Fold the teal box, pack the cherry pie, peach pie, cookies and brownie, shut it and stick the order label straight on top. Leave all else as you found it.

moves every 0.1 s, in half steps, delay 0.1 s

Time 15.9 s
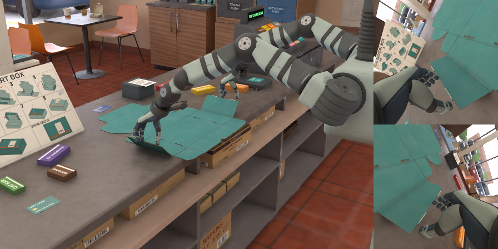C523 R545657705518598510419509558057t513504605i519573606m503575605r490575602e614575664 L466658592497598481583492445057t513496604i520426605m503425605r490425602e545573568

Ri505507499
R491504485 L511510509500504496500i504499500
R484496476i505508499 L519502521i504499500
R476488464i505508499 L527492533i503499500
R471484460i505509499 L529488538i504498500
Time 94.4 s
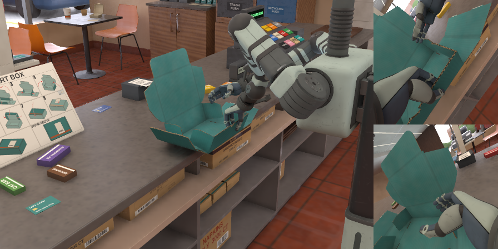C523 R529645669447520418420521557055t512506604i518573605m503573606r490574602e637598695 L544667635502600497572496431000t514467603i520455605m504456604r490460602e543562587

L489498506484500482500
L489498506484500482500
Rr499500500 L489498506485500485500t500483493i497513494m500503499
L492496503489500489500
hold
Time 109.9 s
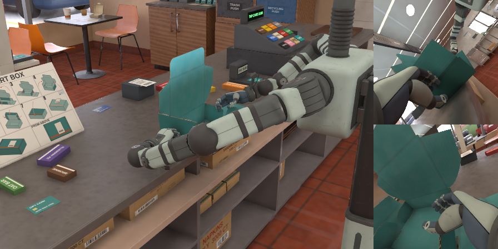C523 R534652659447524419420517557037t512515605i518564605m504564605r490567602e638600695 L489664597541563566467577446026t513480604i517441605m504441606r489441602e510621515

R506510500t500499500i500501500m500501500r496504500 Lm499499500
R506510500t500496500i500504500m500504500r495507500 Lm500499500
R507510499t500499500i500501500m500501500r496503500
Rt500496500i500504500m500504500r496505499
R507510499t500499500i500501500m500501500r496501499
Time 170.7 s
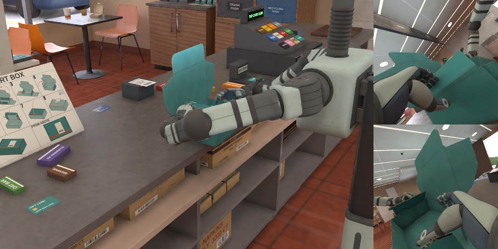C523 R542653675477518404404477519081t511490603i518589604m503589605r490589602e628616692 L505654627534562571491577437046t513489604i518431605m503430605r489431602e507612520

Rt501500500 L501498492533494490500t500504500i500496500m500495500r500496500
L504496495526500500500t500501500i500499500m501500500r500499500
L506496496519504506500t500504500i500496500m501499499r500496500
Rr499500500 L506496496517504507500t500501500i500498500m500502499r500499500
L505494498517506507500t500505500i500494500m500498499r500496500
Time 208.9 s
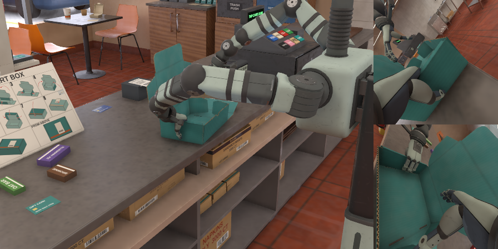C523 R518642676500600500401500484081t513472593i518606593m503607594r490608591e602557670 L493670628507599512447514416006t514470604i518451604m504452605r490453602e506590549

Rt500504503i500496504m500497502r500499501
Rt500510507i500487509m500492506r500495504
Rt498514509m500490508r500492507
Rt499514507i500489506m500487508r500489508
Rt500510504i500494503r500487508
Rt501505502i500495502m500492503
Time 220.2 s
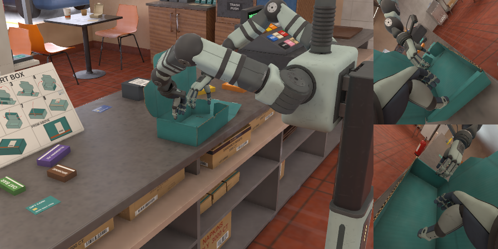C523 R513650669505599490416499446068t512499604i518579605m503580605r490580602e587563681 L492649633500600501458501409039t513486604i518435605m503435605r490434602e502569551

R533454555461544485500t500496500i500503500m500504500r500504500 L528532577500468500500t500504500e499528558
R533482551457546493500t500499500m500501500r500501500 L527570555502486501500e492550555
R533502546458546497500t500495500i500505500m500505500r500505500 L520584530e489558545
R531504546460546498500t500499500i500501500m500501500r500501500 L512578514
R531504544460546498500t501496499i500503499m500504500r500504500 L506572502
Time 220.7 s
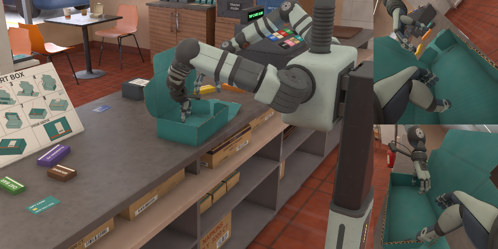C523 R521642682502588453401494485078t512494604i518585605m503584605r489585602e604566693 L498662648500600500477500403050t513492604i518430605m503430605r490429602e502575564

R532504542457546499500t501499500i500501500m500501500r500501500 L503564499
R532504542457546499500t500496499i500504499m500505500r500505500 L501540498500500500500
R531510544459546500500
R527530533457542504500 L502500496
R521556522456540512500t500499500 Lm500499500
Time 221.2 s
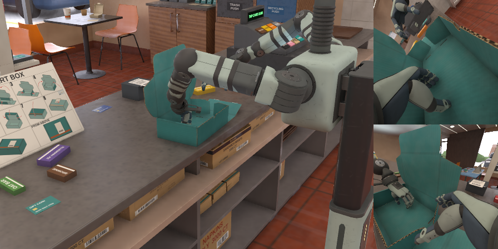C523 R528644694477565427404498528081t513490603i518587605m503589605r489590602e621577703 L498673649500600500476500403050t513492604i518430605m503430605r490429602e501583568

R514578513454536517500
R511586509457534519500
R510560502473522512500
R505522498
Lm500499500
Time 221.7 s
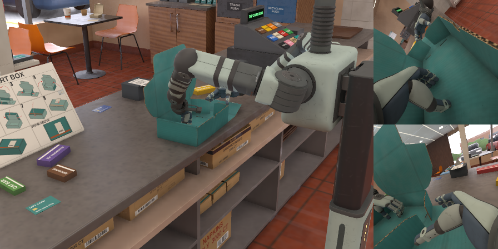C523 R530660697451534420415500552081t513490603i518587605m503590605r489590602e627600706 L498673649500600500476500403050t513492604i518430605m503430605r490429602e501583568

R500498494500500500500
hold
hold
hold
R500498496 L499500497
hold
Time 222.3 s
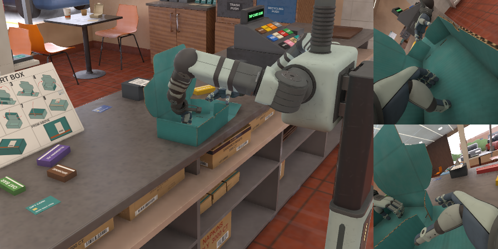C523 R530660696451534420415500553081t513490603i518587605m503590605r489590602e627601706 L498673649500600500476500403050t513492604i518430605m503429605r490429602e501583568

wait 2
Lm500501500
L501506498
L501510498
L500514496m500500501
L500518496
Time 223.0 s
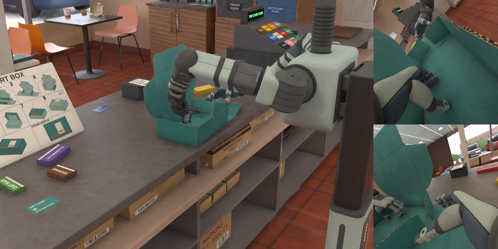C523 R530660696451534420415500552081t513490603i518587605m503590605r489590602e627601706 L498673649500600500476500403050t513493604i518430605m503430605r490429602e501584568

Li500499500
L500520494i500498500
Lt499498501
Lt499497501m500498501
hold
Lt499496500m500497501
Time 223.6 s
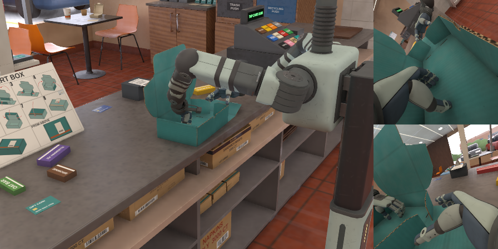C523 R530660696451534420415500552081t513490603i518587605m503590605r489590602e627601706 L498673649500600500476500403051t513494605i518429605m503431605r490429602e501584569

R496498494
R483502473 L499522493t500495500i500503500m500499500
R470504453 Lt500489500i500507500m500502500
R463506443 Lt500486499i500509500m500503500
R463504443 Lt500488499i500507500m500502500
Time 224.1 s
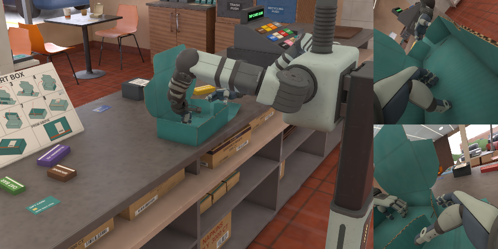C523 R527660690451534420415500552081t513490603i518587605m503590605r489590602e624601706 L498673649500600500476500403051t513494605i518430605m504431605r490429602e501584569

R466504447 Lt500490500i500505500m500501500
R469502450i500502499 Lt500492500i500503500m500499500
R469502450i500503499e474508495 Lt500494500i500502500
R468502452 Lt500496500m500498500
R467500471i500504499 Li500501500
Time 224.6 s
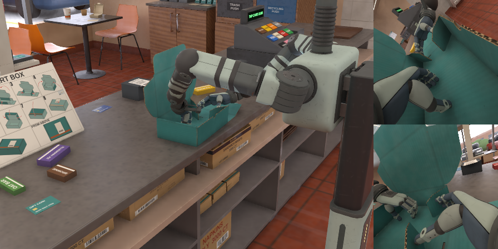C523 R518661676451534420415500552081t512490603i518588605m503590605r489590602e616602705 L498673649500600500476500403049t513493604i518431605m504432605r490429602e501584569

R466500492 L501520492t499497500
R472500504t501499500 Li499500500
R485500505 Lt499498500
R510498507
R532496516 Lt500499500
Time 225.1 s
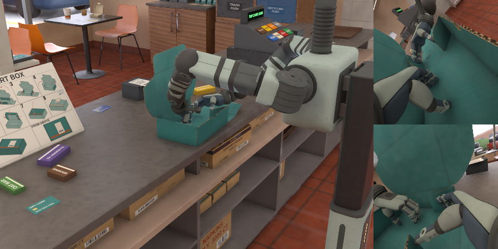C523 R512661675451534420415500552081t513489603i518589604m503590605r489590602e611603704 L498673649500600500476500403050t513493604i518430605m504431605r490429602e501584569

R550492541t499500500
R560490564t499503501i500499500m500498500r500498500
R563488583t499505501i500496501m500495500r500495500 Lm500499500
R558486588503496499500t500505501i500495501
R542474570516482494500t500505501i500497500m500495500r500496500
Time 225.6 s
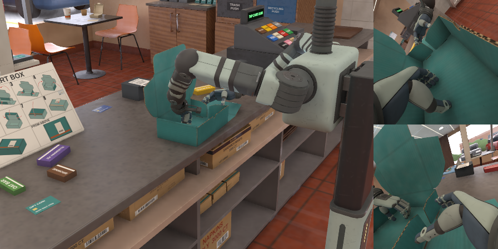C523 R527659690451534420415500552080t512493604i518584606m503587605r489587602e623601706 L498673649500600500476500403050t513493604i517430605m504431605r490429602e501584569

R524464547529468488500t500505500i500500499m500495500r500496500 L499522493
R511460531537460490500t500505500i500502499m500495500r500496500 Li500499500
R509468525539458495500i500502498m500495500r500496500
R507480518539460510500t500504500i500498498m500495500r500496500
R503488512536462524500t500504500i500501499m500499500
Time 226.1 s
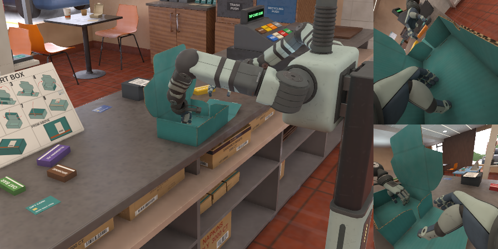C523 R533652701477559423403494524067t513500605i517580607m503579605r490581602e623590706 L498673649500600500476500403051t513493604i518431605m504430605r490429602e501584569

R503492508532462531500t501520500i500495501m500494500r500496500
R504492506534462534500t500502500i500501500m500497500r500498500
R504492506534464532500t500501500i500496499m500495500r500496500
R504492506534464532500t500497500i500495499m500495500r500495500
R506492507532462531500t500503500i500501500m500499500
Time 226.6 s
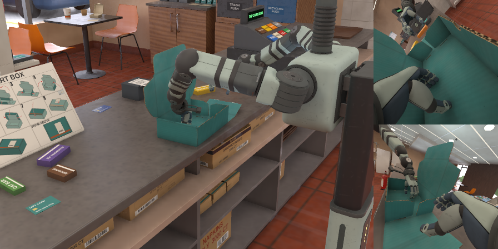C523 R535650705482576437408465485055t513507605i517576606m503574605r490576602e618593705 L498673649500600500476500403051t513494604i518431605m504430605r490429602e501584569

R506492507532462531500t501516498i500496500m500496499r500496500
R506492507534462532500t500498500i500499500m500499500r500499500
R507494505534462532500t500497499i500500499m500499500
R505494504532462531500t499491500i500499499m500502500
R507498509531466530500i500499500
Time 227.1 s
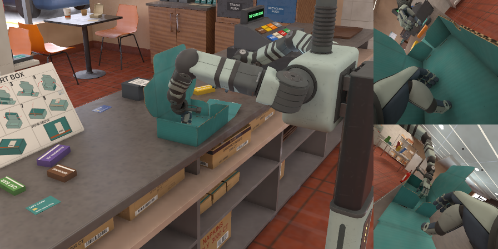C523 R537649707477586455433452443050t513510604i517574605m503571605r490572602e613597705 L498673649500600500476500403051t513494604i518431605m504430605r490429602e501584569

R518524529516478524500m500501500e503552499
R531550550498490514500e509580495
R530544541492498508500t500499500
R513518516
hold
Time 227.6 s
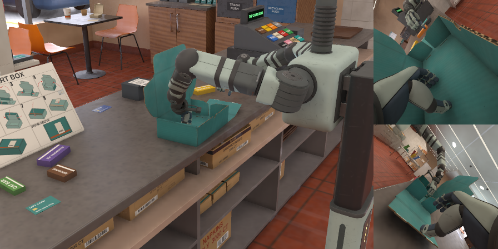C523 R542656716468585457450447432053t512507604i517572606m503572605r490572602e613611704 L498673649500600500476500403051t513494604i518431605m504431604r490429602e501584569

hold
hold
R499500497
hold
R496502498
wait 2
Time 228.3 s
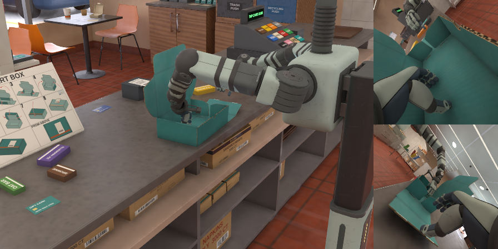C523 R542656716468585458450447432053t512507604i517572606m503572605r490572602e613611703 L498673649500600500476500403051t513494604i518431605m504430605r490429602e501584569

R499498497
hold
R499506497497500501500
R499526497497500503500
R499544497495500502500
R500550500495500502500
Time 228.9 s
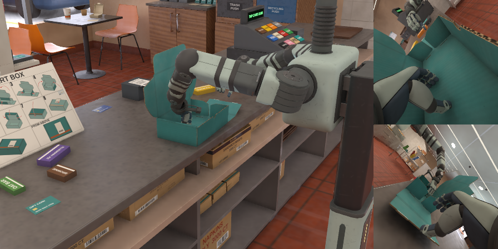C523 R542658716467584456450446432053t512507604i517572606m503572605r490572602e612614703 L498673649500600500476500403051t513494604i518431605m504430605r490429602e501584569

R497544492496500505500t500503500i500498500m500497500r500497500
R489526480t500505500i500496500m500495500r500495500
R484510471t500505500
R483498469t500505500i500496500m500495500r500495500
R484492471t500504500i500495500m500495500r500495500
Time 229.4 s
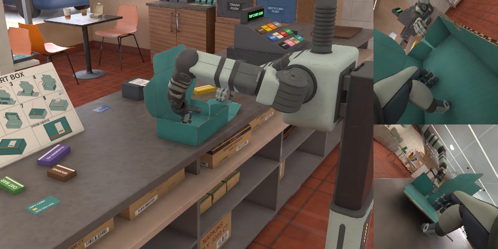C523 R540667713465582454452442434046t512510604i517569606m503568605r490568602e609621700 L498673649500600500476500403051t513494604i518431605m504430605r490429602e501584569

R486484477t500504500i500495500m500495500r500495500
R489482480t500499500i500495500m500495500r500495500
R493484486502500496500i500494500m500495500r500495500
R497488488504500495500i500494500m500495500r500495500
R498492488506500496500i500494500m500495500r500495500
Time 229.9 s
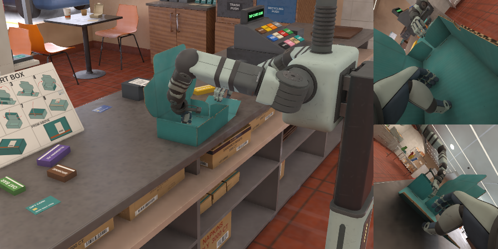C523 R537664708466582454451443434037t512512604i517562606m503561605r490561602e611615702 L498673649500600500476500403051t513494604i518431605m504430605r490429602e501584569

R499494487506500496500t500503500i500499500m500501500r500495500
R499494487507500494500t501509499i500497499m500500499
R500496489507500494500t501517498i500494498m500499499
Rt502521496i500490497m500495499
Rm500496499
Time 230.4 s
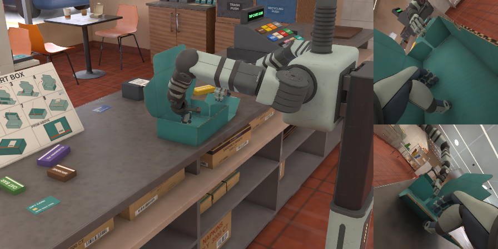C523 R537663706470586459449449431026t513518604i517555605m503558604r490555602e612607704 L498673649500600500476500403051t513494604i518431605m504430605r490429602e501584569

Rt501514496i500491498m500493499r500497500
R497498497t500506499i500495500r500494500
Rt501506498i500495499m500495499
Rt501506498m500497500
Rt501510497i500495499m500496500r500498500
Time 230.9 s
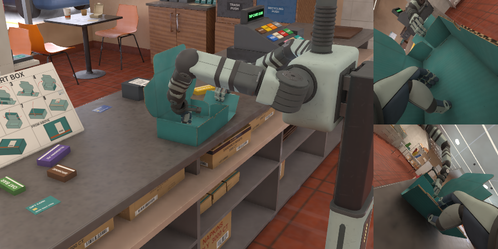C523 R537662706470587460448450430002t514533601i517545603m503550603r490550602e612607704 L498673649500600500476500403051t513494604i518431605m504430605r490429602e501584569

Rt501510497i500494499m500496500r500496500
Rt501510496i499492498m500496499r500495500
Rt501511496i499491497m500495499r500496498
Rt501513495i499491497r500495498
hold
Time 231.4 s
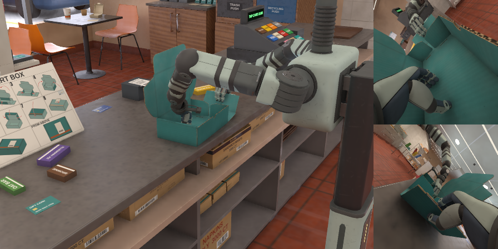C523 R537662705470586460449450430000t514533602i517544604m503546603r489547603e612607704 L498673649500600500476500403051t513494604i518431605m504430605r490429602e501584569

R495490496503500499500t501515494i500491497m501496499r501498499
R492466488506500496500r501498499
R487446479510500491500t502516493i500491496m500496499
R481442473516500487500t502516493i499490495m500495498
R477446466522500483500
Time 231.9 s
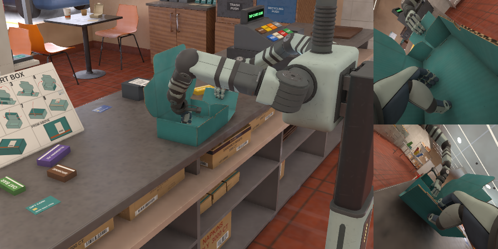C523 R536657703473589463448454428000t513533602i518543605m504545605r490547602e611598704 L498673649500600500476500403051t513494604i518431605m504430605r490429602e501584569

R475454461526500480500
R474460459528502479500
R472466458531502478500
R470470457531500478500
R469474454529500478500
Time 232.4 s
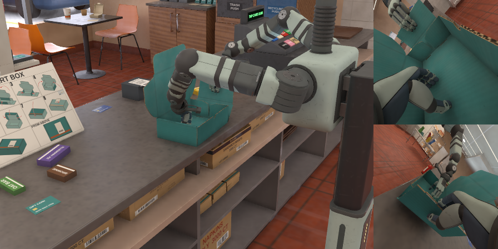C523 R530647694489598485441481421000t514533602i517543604m504545605r490547602e601570695 L498673649500600500476500403051t513494604i518431605m504430605r490429602e501584569

R468480452529500478500
R468484452529500478500
R469488454528500479500t502517493i500490496m500495498r500499500
R477494462522500483500
hold
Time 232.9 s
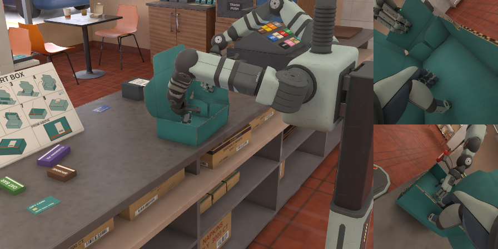C523 R524643684509599511441514421000t514533603i517543604m503545605r490547603e588556676 L498673649500600500476500403051t513493604i517430605m503430605r490429602e501584569

R508496512491500507500t502517492i498488495m501493497r500497499
R523498538477500518500
R533504551471500522500
R531510550469500522500
R530514547469500522500
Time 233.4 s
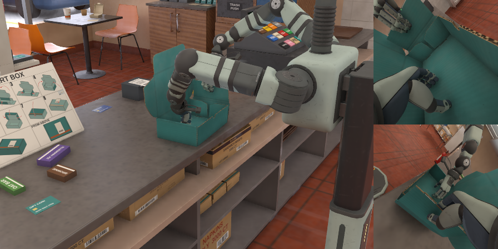C523 R526643687502600503441504420000t513533603i514543605m504545605r489547603e592559682 L498673649500600500476500403051t513493604i517430605m503430605r490429602e501584569

R525514539475502518500
R515508521487502510500
R505500504t503519492i502488495r500499500
hold
hold
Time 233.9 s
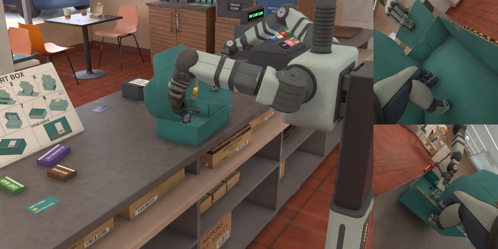C523 R530646695489598486442482421000t513532603i514542605m504544605r489547603e601570694 L498673649500600500476500403051t513493604i517430605m503430605r490429602e501584569

hold
R508504508494500504500t502515494i502490495m500496498
R512506518488500508500t501505498i501497499m500498499r500499500
R514482523491500507500t500499500i500501500m500501500r500501500
R511448524494500504500
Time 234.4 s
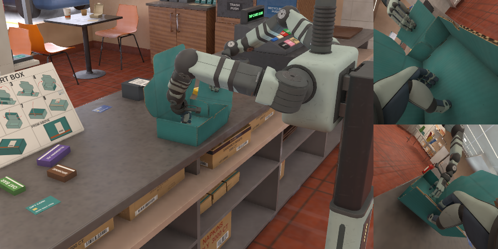C523 R531647696487597482442478422000t512532603i514543605m504545605r489547603e603573697 L498673649500600500476500403051t513493604i517430605m504429605r490429602e501584569

R510422524497500503500
R512424527494500504500
R520462539484500513500t500498500i500504500m500503500r500503500
R530506552472500521500t500496501i500507500m500505500r500504499
R535540556466500523500t500494501i502507500m500506500r500505499
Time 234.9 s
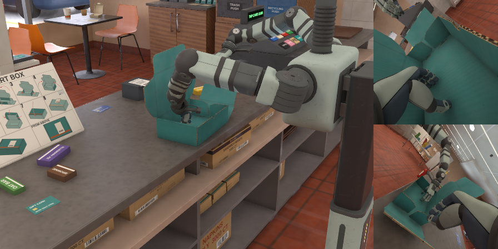C523 R535632704481595475444468423002t512531603i514544605m504546605r489548603e611575700 L498673649500600500476500403050t513492604i517430605m503429605r490429602e501584569

R532556548469500522500i502506501
R523574527474500520500t500499501i502502501m499501500r501500500
R512588507478500517500t500502500i502501500r500499500
R504598495480500516500
R501604492480498516500i501500500
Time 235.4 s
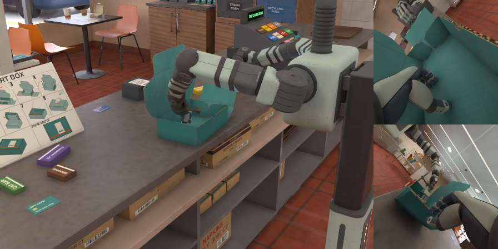C523 R541647713465580452453440435012t512526605i517551605m503551605r490552602e616609705 L498673649500600500476500403050t513493604i517430605m504430605r490429602e501584569

R498590484484498513500t501502500i500499500m500499500r500499500
R488560471491500507500t501508498i500496499m500498499
R481532464
R477520462t500502499i500499500m500500499r500501500
R479512463498500499500t500494501i500504501m500503501r500503500
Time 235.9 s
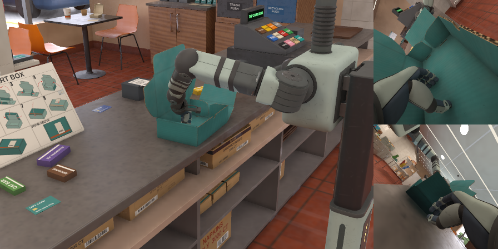C523 R540666708458570442459429443003t513533603i518548604m503550605r489551602e610626698 L498673649500600500476500403050t513493604i517430605m504430605r490429602e501584569

R478494465497500501500t500488502i500509501m500507501r500506500
R479482467494500504500t500492502i500505501m500504501r500503500
R481478468493500506500t500493501i500506500m500505500r500504500
R481482468491500507500t500498500i500501500m500501500r500501500
R480484465488500508500t500496500i500504500m500505500r500504500
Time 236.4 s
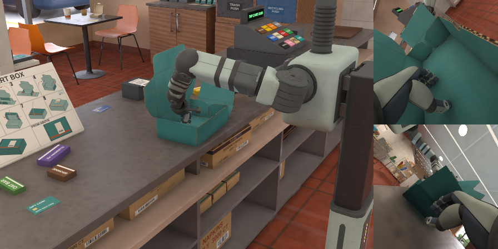C523 R534665700457567440461426445018t513524605i518555606m503555605r489556602e612626699 L498673649500600500476500403050t513493604i517430605m504430605r490429602e501584569

R478488465487500510500t500499500i500501500m500502500r500501500
R479492463487500510500t500496500i500504500m501506500r500504500
R478490465487500510500t500498500i500501500m501503500r500501500
R481486468488500508500t500495500i500504500m501507500r500504500
R484478476491500507500t500498500i500501500m500504501r500501500
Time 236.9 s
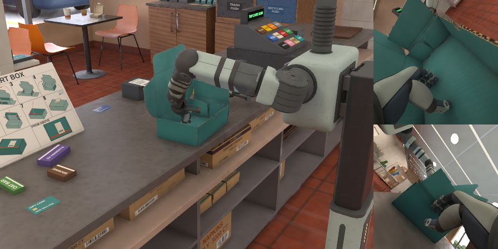C523 R529662691452556433467417454026t513520605i518559605m504559605r489560602e611629697 L498673649500600500476500403050t513493604i517430605m504430605r490429602e501584569

R490470483493500506500t500495500i500505500m500508501r500504500
R494464489494500504500t500498500i500503500m500504501r500502500
R494466489t500495500i500507500m500506500r500505500
R494472489t500499500i500504500m500499500r500501500
R494474489t500496500i500508500m499501500r500504500
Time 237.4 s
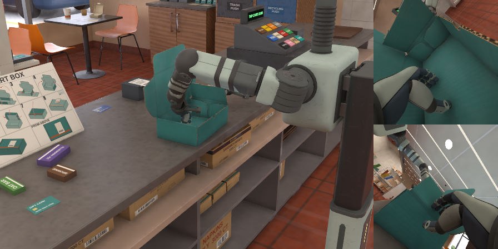C523 R527654687450550429471413460036t512516605i518562605m504566606r489564602e613628698 L498673649500600500476500403050t513493604i517430605m504430605r490429602e501584569

R492476488t500498500i500505500m499499500r500502500
R491484485t500495500i500508500m500504500r500505500
R492490483t500498500i500504500m500501500r500502500
R490490483t500495500i500506500m500504500r500504500
R486494481506498496500t500498500i500503500m500502500r500502500
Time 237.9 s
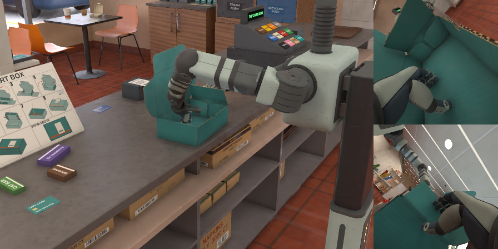C523 R525649684450550429471413460046t512511605i518571605m503568606r489569602e614624700 L498673649500600500476500403050t513493604i517430605m504430605r490429602e501584569

R482508477519494486500t500495500i500506500m500505500r500505500
R480520476530494480500t500493500i500506500m500508500r500507500
R482528477536496476500t500490500i500507500m500513499r500510500
R488528482531500478500t501487499i500508500m500516499r500511500
R494518489518500488500t501487498i500507500m500517498r501510500
